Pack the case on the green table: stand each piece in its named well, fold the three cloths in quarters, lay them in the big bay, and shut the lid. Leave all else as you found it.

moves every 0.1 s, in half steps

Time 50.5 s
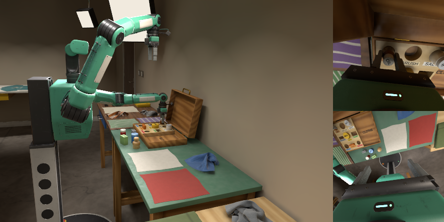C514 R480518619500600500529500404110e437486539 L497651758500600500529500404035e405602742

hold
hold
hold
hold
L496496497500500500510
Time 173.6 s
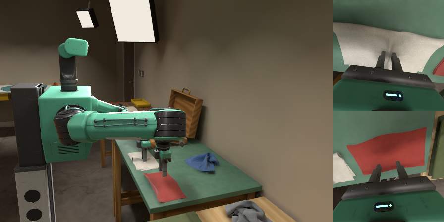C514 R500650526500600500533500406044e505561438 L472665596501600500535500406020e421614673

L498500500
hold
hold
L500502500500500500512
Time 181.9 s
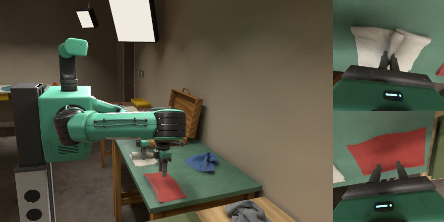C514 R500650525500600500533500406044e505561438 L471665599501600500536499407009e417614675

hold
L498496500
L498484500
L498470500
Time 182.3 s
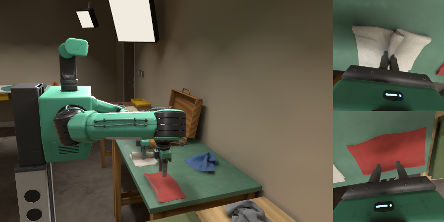C514 R500650526500600500533500406044e505561438 L470663599500600500536500407007e418613676

L498458500
L498448500
L498440498
L498436498
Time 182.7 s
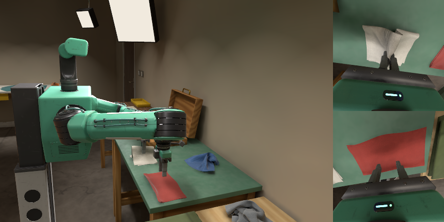C514 R500650526500600500533500406044e505561438 L470653599501600500536500407007e419609676

L498434500
L500432500
L500434500e520458502
L500434502e517440508
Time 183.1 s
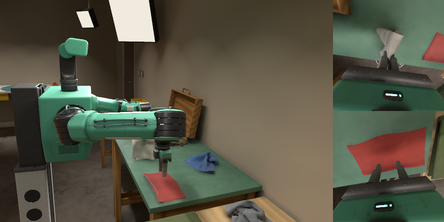C514 R500650526500600500533500406044e505561438 L470639599501600500536500407007e423602677

L503442515e503442513
L509448528e494462511
L514466544e481480514
L517480557
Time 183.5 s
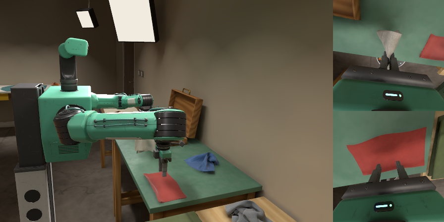C514 R500650525500600500533500406044e505561438 L472628605500600500536500407007e421593680

L520492561
L520496561
L520498561
L519496559
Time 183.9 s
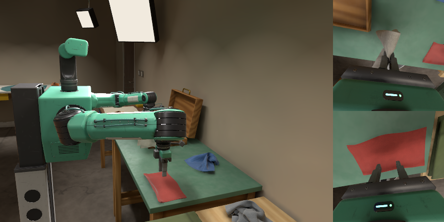C514 R500650526500600500533500406044e505561438 L477627618500600500536500407007e414592684

L519496559
L520496561
L521496559
L519496559
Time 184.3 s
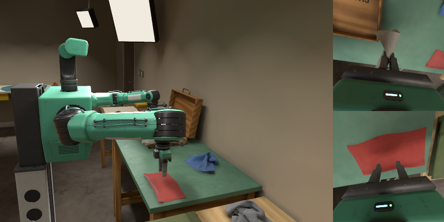C514 R500650526500600500533500406044e505561438 L482627631500600500536500407007e408591686

L519498559
L520498561
L521496559
L521494559
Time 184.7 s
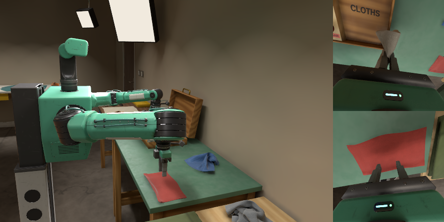C514 R500650526500600500533500406044e505561438 L485627643500600500536500407007e405590687

L519496559e498490502
L519496559
L519496559
L519496559
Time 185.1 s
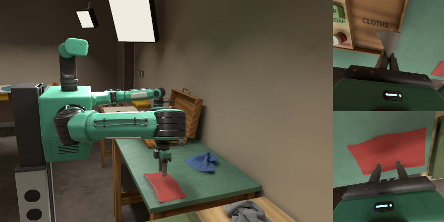C514 R500650526500600500533500406044e505561438 L491626658500600500536500407007e404588688

L521496559
R498498498 L519496559
L519496559502500500500
L519496559
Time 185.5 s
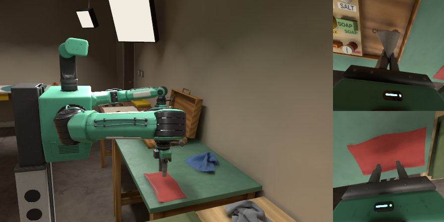C514 R500650526500600500533500406044e505561438 L495626671500600500536500407007e405588687

L521496557
L519498557
L519500559
L519502559
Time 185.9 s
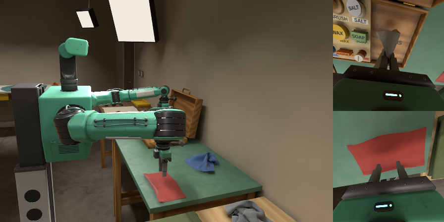C514 R500650526500600500533500406044e505561438 L500626684500600500536500407007e408587687

L517504555e524492493
L515506548
L510504539
L508502530
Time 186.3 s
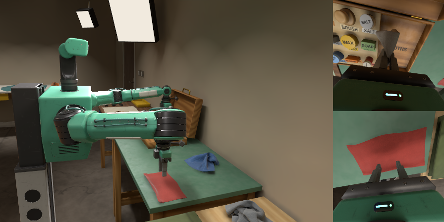C514 R500650526500600500533500406044e505561438 L503627695500600500536500407007e411586685

L506500520
L504498511
hold
hold
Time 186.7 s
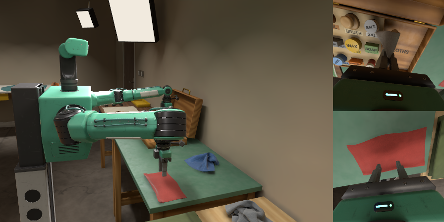C514 R500650526500600500533500406044e505561438 L504628699500600500536500407007e413586685

hold
hold
hold
hold
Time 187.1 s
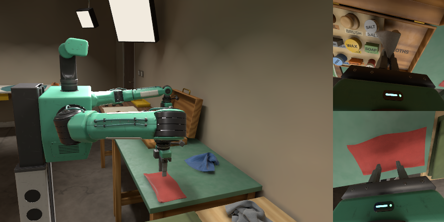C514 R500650526500600500533500406044e505561438 L504628699500600500536500407007e413586685

L497498495
hold
hold
L498496498
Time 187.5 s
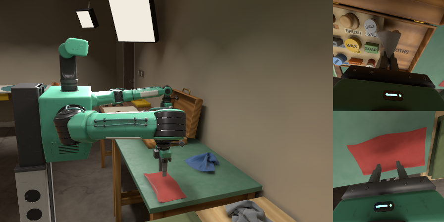C514 R500650526500600500533500406044e505561438 L504628698500600500536500407007e413586685

hold
hold
hold
hold
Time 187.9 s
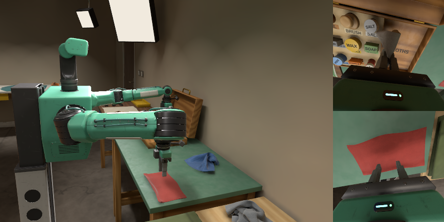C514 R500650526500600500533500406044e505561438 L504628698500600500536500407007e413586685

hold
hold
hold
hold
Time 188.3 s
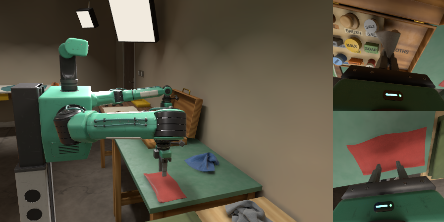C514 R500650526500600500533500406044e505561438 L504628698500600500536500407007e413586685

L498502498502500500500
L498508500504500501500
L496520501507500504500
L496526501511500504500
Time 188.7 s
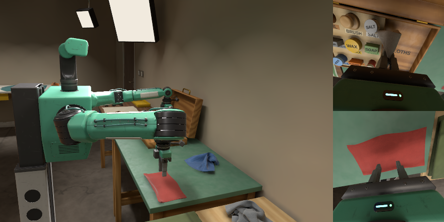C514 R500650526500600500533500406044e505561438 L504631699498600504536504407007e413587685

L496530499515500505500
L496530497517500506500
L498528491519500506500
L500526488521500508500
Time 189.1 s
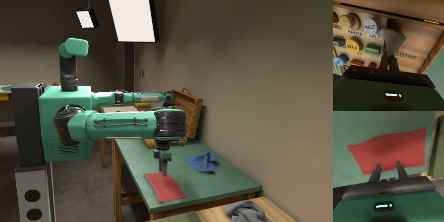C514 R500650526500600500533500406044e505561438 L504638698494598517536518408007e414589684

L503522486523500509500
L505520485523500509500
L504518480521500508500
L504518478519500506500
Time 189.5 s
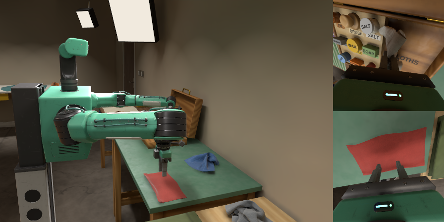C514 R500650526500600500533500406044e505561438 L505642695488594531534533412007e418591682

L506520479515502505500
L507520477515500505500
L507520475515500505500e528506483
L505520475515500505500e528506483
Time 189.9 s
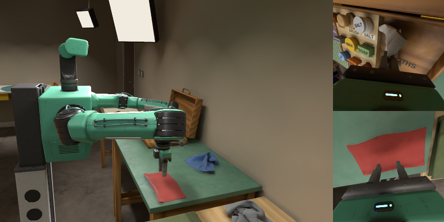C514 R500650526500600500533500406044e505561438 L507648690484589543532546417007e423592679

L507518475513500505500e528510481
L507518475513500507500e531514478
L507520477515500507500e529512477
L505522475515500505500e531510478
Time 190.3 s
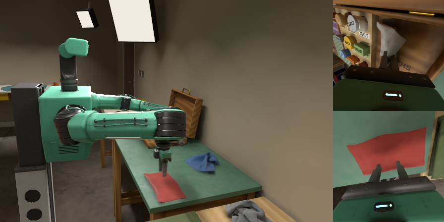C514 R500650526500600500533500406044e505561438 L509653685480583552530556422007e428595676

L507520475515500505500
L507518477513500505500
L505516476511500504500
L504512478
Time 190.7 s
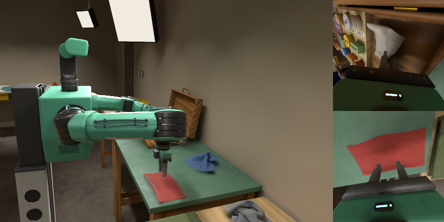C514 R500650526500600500533500406044e505561438 L511657680477577559528563428007e434597671

L503508484504500501500
L502504490
hold
hold
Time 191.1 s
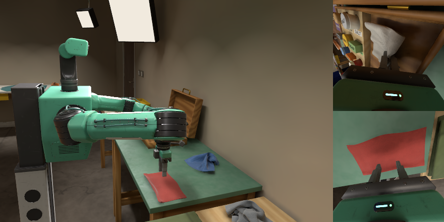C514 R500650526500600500533500406044e505561438 L511658679477577560528564429007e436598670

L498498500
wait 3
L496494501
L494488507496500499500
L493478515493500496500
L490472518489500496500
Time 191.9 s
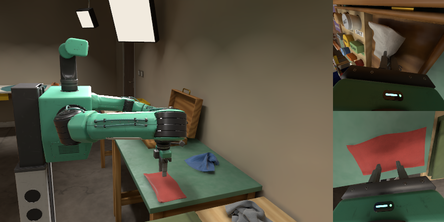C514 R500650525500600500533500406044e505561438 L511656681478579558528562427007e434597672

L490468520487500495500
L489466522487500495500
L489466522487500495500
L489466522487500495500
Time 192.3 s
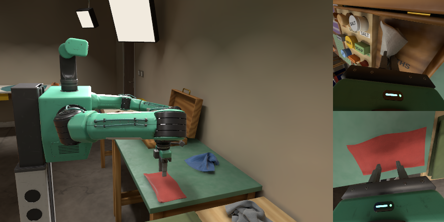C514 R500650526500600500533500406044e505561438 L509649685481585550530553421007e428594676

L489466524487500493500
L489466524487500493500
L489468524487500495500
L489470526489500496500
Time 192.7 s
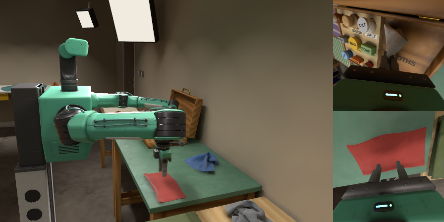C514 R500650526500600500533500406044e505561438 L507643691484590541532544416007e422591680

L488470528491500496500
L486470530491500496500
L486472528491500496500
L486472528491500496500
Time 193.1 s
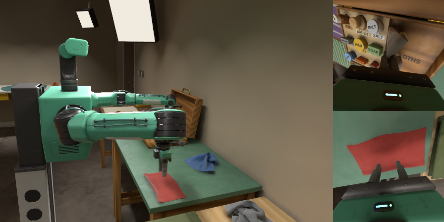C514 R500650526500600500533500406044e505561438 L504637697487593534533536413007e418589682

L489474526491500496500e493482507
L489478522493498496500e493486505
L493484515494498499500
L494490507496500499500
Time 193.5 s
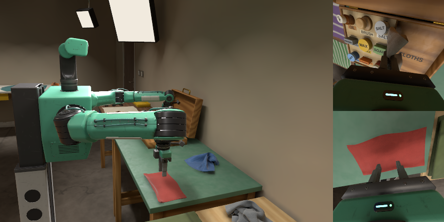C514 R500650526500600500533500406044e505561438 L502633702489595528535530411007e415586684

hold
hold
L498496498
hold
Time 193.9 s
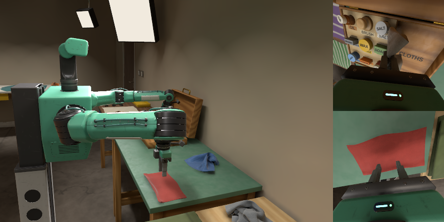C514 R500650526500600500533500406044e505561438 L502633703489596527534529411007e415586684

hold
hold
hold
hold
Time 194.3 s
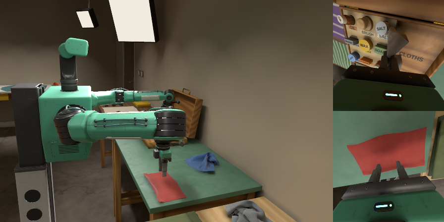C514 R500650526500600500533500406044e505561438 L502632703489596528534530411007e415586684

hold
hold
hold
hold
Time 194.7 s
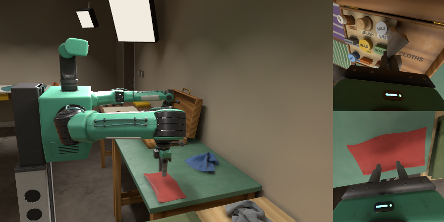C514 R500650526500600500533500406044e505561438 L502632703489596528534530411007e415586684

hold
hold
hold
hold
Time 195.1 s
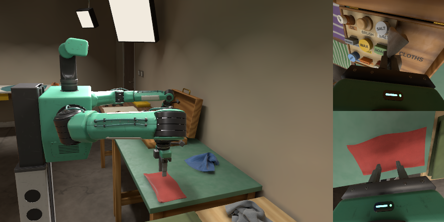C514 R500650526500600500533500406044e505561438 L502632703489596528534530411007e415586684

hold
L499496494498498500500
L500494488496496497500
L504488478495492495500
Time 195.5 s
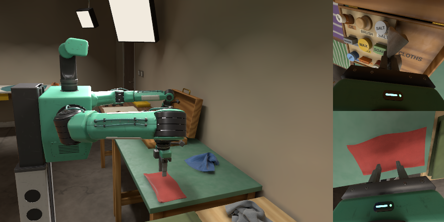C514 R500650526500600500533500406044e505561438 L502632702490596526536528411007e415586684

L506484469493488494500
L508482461489486494500
L511482457487484491500
L513482458486482491500
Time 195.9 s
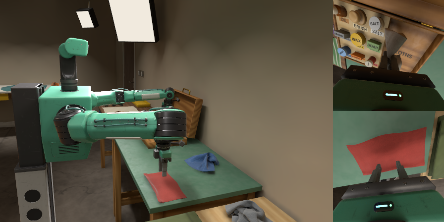C514 R500650526500600500533500406044e505561438 L504629695493598518546519413007e416586684

L514484460486480491500
L510490473491476492500
L505494485497472495500
L504496491496470497500
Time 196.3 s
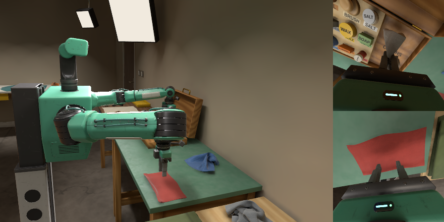C514 R500650526500600500533500406044e505561438 L507627689496599510559511420007e417587683

L506496491496470497500
L506496491498470498500e509498494
L504496491498470498500
L504496493499470496500
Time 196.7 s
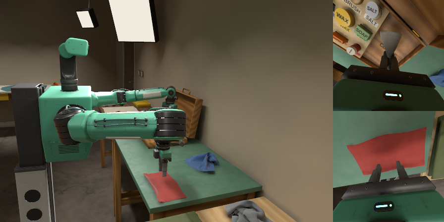C514 R500650526500600500533500406044e505561438 L509627688495600507578508437007e419587682

L506498493499470496500
L506498493498470498500
L506498493496470497500
L507498493496470497500
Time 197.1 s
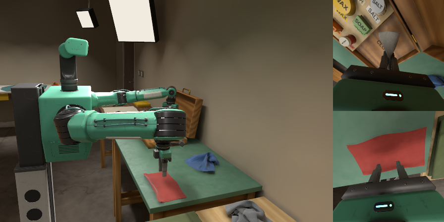C514 R500650526500600500533500406044e505561438 L510627687496600505588506454007e420588681

L507498493499470496500
L505498495499470496500
L505498495498470498500
L507500495496470497500
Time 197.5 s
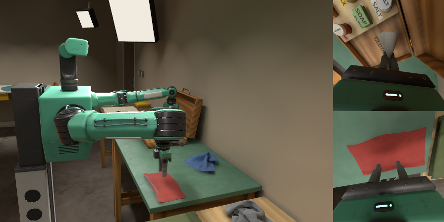C514 R500650526500600500533500406044e505561438 L512627686498600502597502478007e421589681

L507502495496470497500
L509502498498470498500e511498494
L511504498500470498500
L515506499500470498500
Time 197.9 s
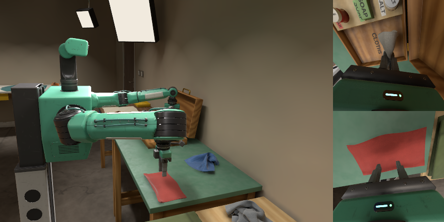C514 R500650526500600500533500406044e505561438 L514628686500600500600500500007e422589680

L516510501500470500500
L518512504500470500500
L518514504502472500500
L515512505502474500500
